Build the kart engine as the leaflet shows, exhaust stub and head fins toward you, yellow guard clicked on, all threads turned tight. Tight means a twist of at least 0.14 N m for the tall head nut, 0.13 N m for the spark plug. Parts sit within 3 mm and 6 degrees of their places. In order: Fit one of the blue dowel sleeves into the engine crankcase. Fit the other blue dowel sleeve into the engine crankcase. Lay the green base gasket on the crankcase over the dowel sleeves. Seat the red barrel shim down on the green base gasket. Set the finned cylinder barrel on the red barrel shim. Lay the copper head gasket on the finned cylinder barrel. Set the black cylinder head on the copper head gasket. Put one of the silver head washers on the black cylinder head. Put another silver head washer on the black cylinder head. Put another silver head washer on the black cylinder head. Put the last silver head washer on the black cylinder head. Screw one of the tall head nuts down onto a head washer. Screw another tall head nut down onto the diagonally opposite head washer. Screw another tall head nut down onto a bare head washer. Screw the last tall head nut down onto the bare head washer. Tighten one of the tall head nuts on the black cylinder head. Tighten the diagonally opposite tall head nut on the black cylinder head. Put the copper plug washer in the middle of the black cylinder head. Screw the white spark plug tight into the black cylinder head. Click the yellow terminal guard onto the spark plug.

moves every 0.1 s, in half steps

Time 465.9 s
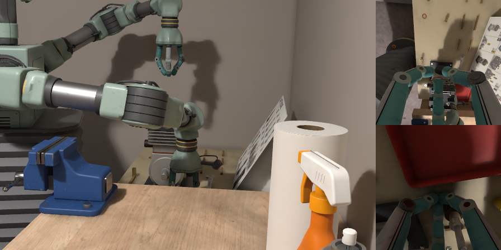C512 R501619557500600500428500431003t500491647i507504647m490505647e476541493 L485536644500600500588500547017t500516646i514492647m486492647e428494681

hold
hold
R497480497
R497458497
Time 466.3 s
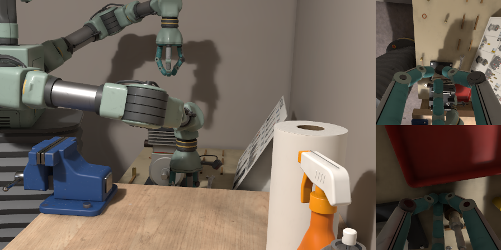C512 R501619556500600500428500431003t500491647i507504647m490505647e476541493 L485536644500600500588500547017t500516646i514492647m486492647e428494681

R498422498
R498394498
R498370498500504500500
R498356498500506500500
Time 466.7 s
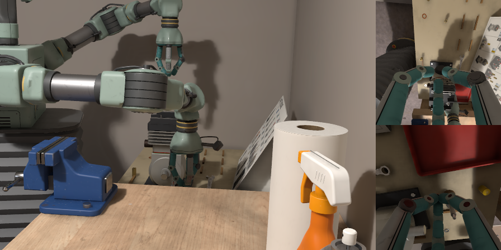C512 R501603556500600500427500431003t500491647i507504647m490505647e476532492 L485536644500600500588500547017t500516646i514492647m486492647e428494681

R498346498500510500500
R498340498500512500500
R498336498500514500500
R496334501500514500500
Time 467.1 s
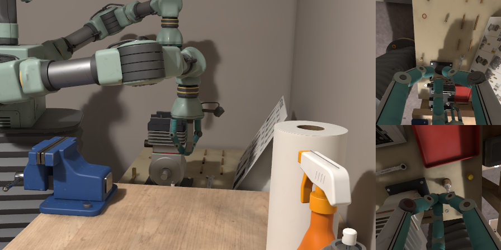C512 R501579556501600500423501436003t500491647i507504647m490505647e474518491 L485536644500600500588500547017t500516646i514492647m486492647e428494681

R490336512500514500500
R483340526500516500500
R469358556500518502500
R455380586500518500500
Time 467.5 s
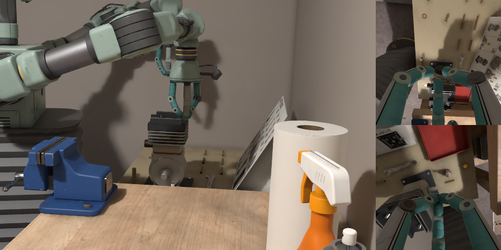C512 R499555561500600501418501443003t500491647i507504647m490505647e471502495 L485536644500600500588500547017t500516646i514492647m486492647e428494681

R443416613500518500500
R432448630500516500500e505478616
R428480639500516500500e507496623
R429506641500516502500
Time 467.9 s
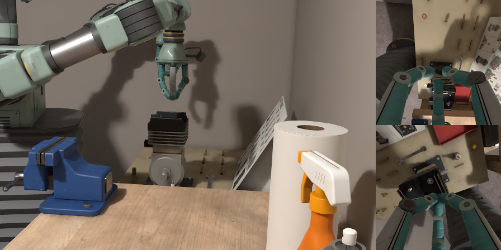C512 R489547581500600500413500451003t500491647i507504647m490505647e470496511 L485536644500600500588500547017t500516646i514492647m486492647e428494681

R434532629500516500500
R442552609500516500500
R459562575502512500500
R475560542502510500500
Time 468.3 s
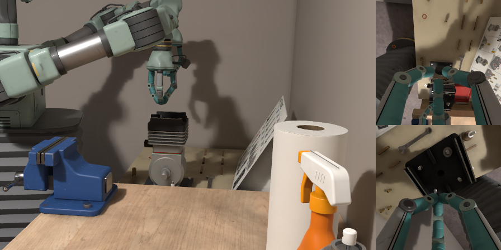C512 R481554598500600500409500458003t500491647i507504647m490505647e471500528 L485536644500600500588500547017t500516646i514492647m486492647e428494681

R487542517
R495522503
hold
hold
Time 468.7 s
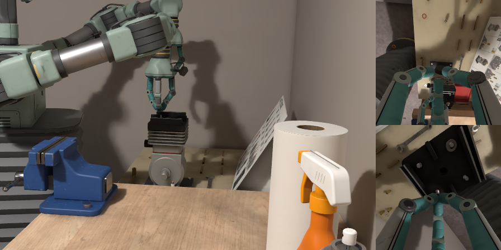C512 R480559599500600500409500460003t500491647i507504647m490505647e472504529 L485536644500600500588500547017t500516646i514492647m486492647e428494681

hold
R500508498
R499518496
R499526496
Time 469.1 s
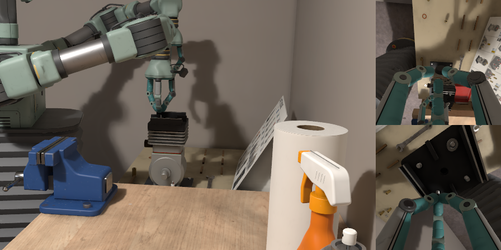C512 R480560599500600500409501459003t500491647i507504647m490505647e473505529 L485536644500600500588500547017t500516646i514492647m486492647e428494681

R499526496
hold
hold
R498500498500500500500
hold
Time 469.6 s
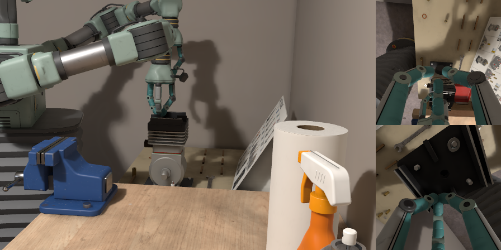C512 R480563599500600500409500459003t500491647i507504647m490505647e473507529 L485536644500600500588500547017t500516646i514492647m486492647e428494681

hold
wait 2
Rt500508495i489494493m511494493
Rt500502497i496498496m505498496
Rt500495499i504502499m498501499
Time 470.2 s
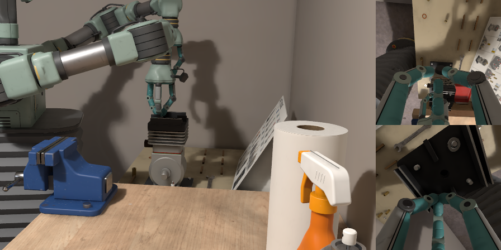C512 R480563599500600500409500459003t500491646i508504647m490505646e473507529 L485536644500600500588500547017t500516646i514492647m486492647e428494681

Rt500493500i506504500m496503500
Rt500493501i507504501m495503501
Rt500496501i504503501m497502501
Rt500499500
Ri502501500
Ri503501500
hold
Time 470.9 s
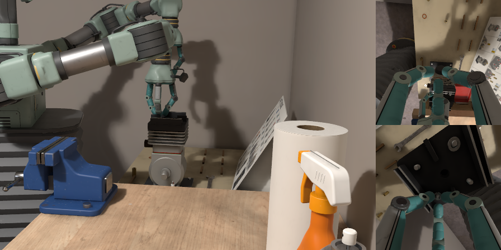C512 R480563600500600500409500459015t500484646i513507646m486508647e473507529 L485536644500600500588500547017t500516646i514492647m486492647e428494681

Ri503502501
hold
Ri503502502
hold
R497496497
R497478497i504502502
R497454497
R499418496500504500500
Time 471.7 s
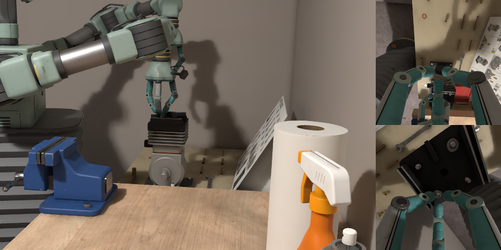C512 R480560599500600500409500459017t500484646i516509648m486508647e473505529 L485536644500600500588500547017t500516646i514492647m486492647e428494681

R497386497500506500500i499500499
R498360498500512500500i498499499
R498344498500514500500i498499499
R498336498500518500500
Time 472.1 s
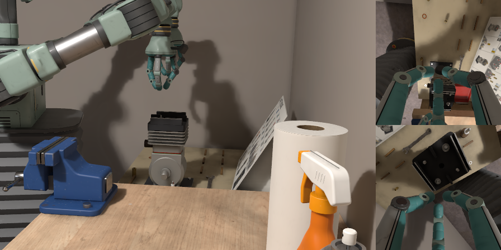C512 R480539599500600500406500465016t500484646i515509647m486508647e467493531 L485536644500600500588500547017t500516646i514492647m486492647e428494681

R497334497500520500500
R497334497500520500500
R495334495500520500500
R494338493500520500500
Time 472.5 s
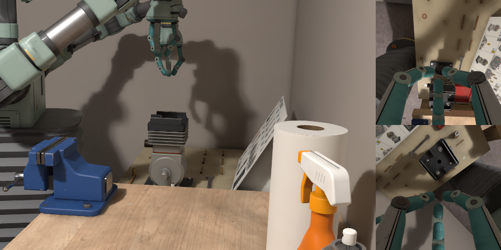C512 R480514599500600499403500475016t500484646i514508647m486508647e456477536 L485536644500600500588500547017t500516646i514492647m486492647e428494681

R491344488500520500500
R479352470502522500500
R464360447502524500500
R447388417502524498500
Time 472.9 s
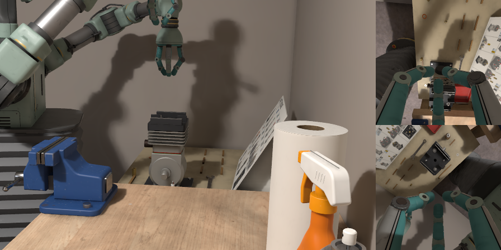C512 R478491595499600500401499487016t500484646i514508647m486508647e442467545 L485536644500600500588500547017t500516646i514492647m486492647e428494681

R436420395502524498500
R429460381500522500500e497456345
R423492372500522500500e515478325
R423526374500522500500e535508322
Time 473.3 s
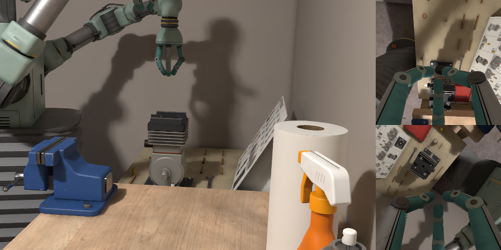C512 R467484577500600500400500499016t500484646i514508647m486508647e438458525 L485536643500600500588500547017t500516646i514492647m486492647e428493681

R428560385500524500500
R440596405500526500500
R457626434500526500500
R473648459500524500500
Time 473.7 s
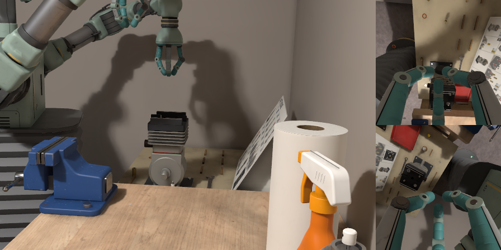C512 R459499563501600500401501513016t500484646i514508647m486508647e447466501 L485536644500600500588500547017t500516646i514492647m486492647e428494681

R486658481500522502500
R492662492500522502500
R495662497500522502500
R495662497500522500500
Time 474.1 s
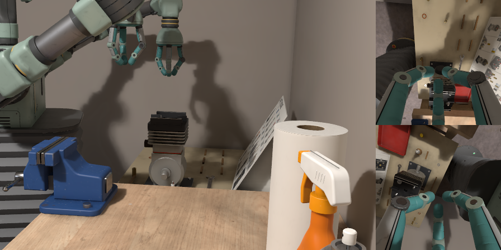C512 R458524562500600500403500524016t500484646i514508647m486508647e461483495 L485536644500600500588500547017t500516646i514492647m486492647e428494681

R495662497500522500500
R496662499500520500500e559622497
R496662499500520500500
R496662499500520500500
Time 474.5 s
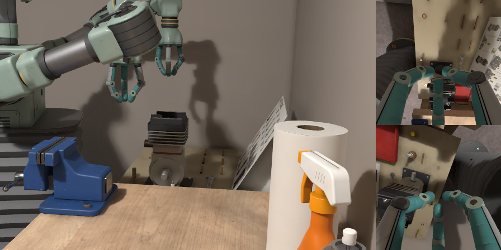C512 R458550562500600500406500535016t500484646i514508647m486508647e470501494 L485536644500600500588500547017t500516646i514492647m486492647e428494681

R496662499500520500500
R496662499502520500500
R496662499502520500500
R496662499502520500500
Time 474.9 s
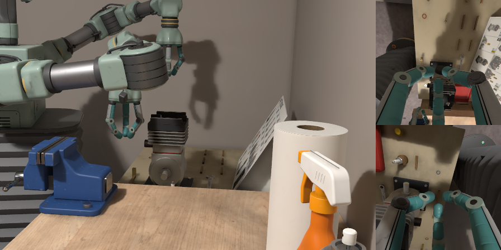C512 R458576562500600500411500545016t500484646i514508647m486508647e475520494 L485536644500600500588500547017t500516646i514492647m486492647e428494681

R498662498500520500500
R498658498500520500500
R498652498500520500500
R496632499500516500500
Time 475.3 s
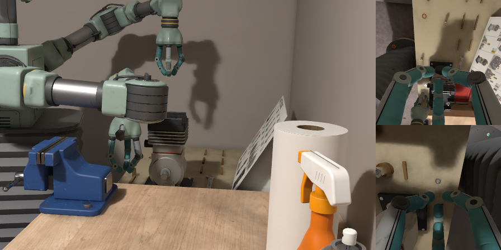C512 R458601562500600500416500554016t500484646i514508647m486508647e476538495 L485536644500600500588500547017t500516646i514492647m486492647e428494681

R496606499500514500500
R498574498
R498542498
hold
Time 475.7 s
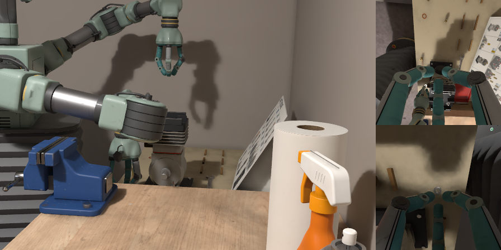C512 R457613562499600500419500558016t500484646i514508647m486508647e475549494 L485536644500600500588500547017t500516646i514492647m486492647e428494681

hold
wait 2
R500510498502502500500t500496500i503502500m496502500
R499520496
R499530496
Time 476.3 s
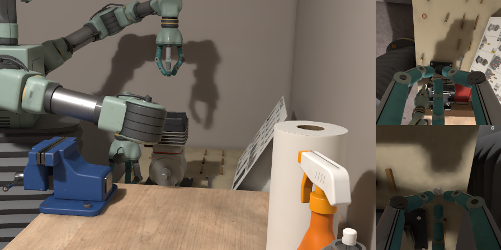C512 R457614562500600500419500559021t500481646i516509647m484509647e475550494 L485536644500600500588500547017t500516646i514492647m486492647e428494681

R499530496500500498500
R500526498
R500520500
hold
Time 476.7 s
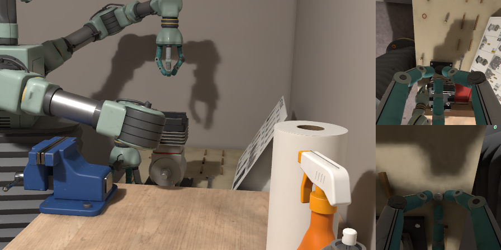C512 R458619561500600500419500559024t500480646i517510647m483510647e474553494 L485536644500600500588500547017t500516646i514492647m486492647e428494681

R498506500
hold
R498500498
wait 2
Rt500504500i496497500m505498500
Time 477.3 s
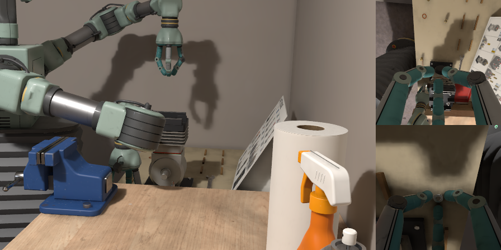C512 R458620561500600500419500559024t500480646i517510647m483510647e474554494 L485536644500600500588500547017t500516646i514492647m486492647e428494681

hold
Rt500504500i495497500m505498500
Rt500504500i495498500m505497500
Rt500504500i495498500m505497500
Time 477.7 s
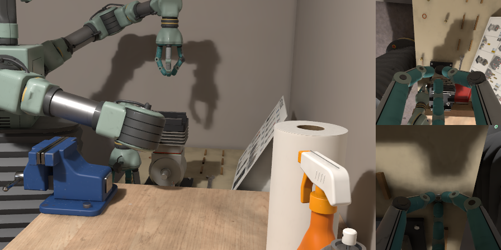C512 R458620561500600500419500559011t500486646i512507647m488507647e474554494 L485536644500600500588500547017t500516646i514492647m486492647e428494681

Rt500504500i495497500m505497500
Rt500504500i495497500m505497500
Rt500504500i495497499m505497499
Rt500504500i494497499m506497499
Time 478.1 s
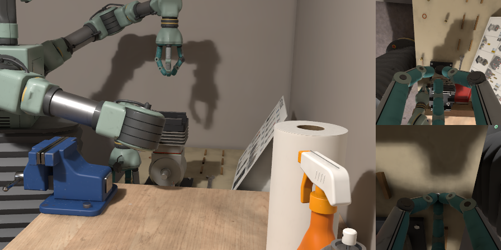C512 R458619561500600500419500559003t500490647i508504647m492504647e474554494 L485536644500600500588500547017t500516646i514492647m486492647e428494681

Rt500501499i497498498m503498498
Rt500504497i493496495m507496495
Rt500508495i489494492m511494492
Rt500509495i488493492m512493492
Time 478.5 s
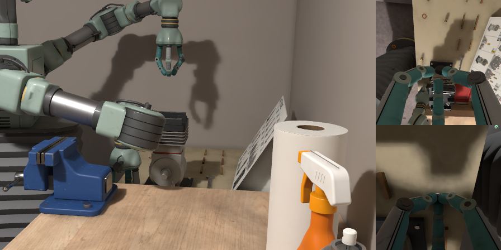C512 R458620561500600500419500559003t500489647i508504647m493505647e474554494 L485536644500600500588500547017t500516646i514492647m486492647e428494681

Ri488493493
hold
hold
R498480498
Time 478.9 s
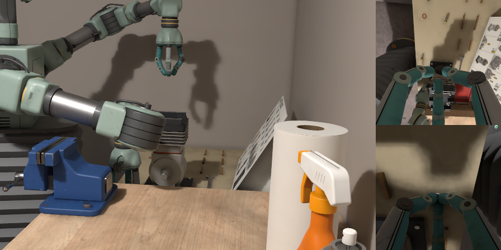C512 R458620561500600500419500559003t500489647i508504647m493504647e474554494 L485536644500600500588500547017t500516646i514492647m486492647e428494681

R498458498500496500500
R498420498500480500500
R498390498500460500500
R498364498500434500500
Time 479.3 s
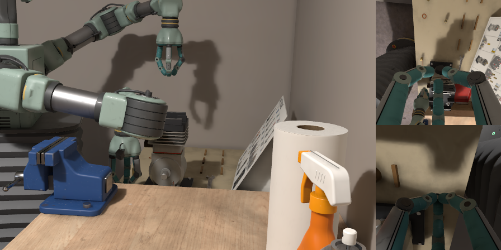C512 R458608561500600500413500549003t500489647i508504647m492504647e475547494 L485536644500600500588500547017t500516646i514492647m486492647e428494681

R498350498500412500500
R498342498500398500500
R498338498500390500500
R500338500500388500500
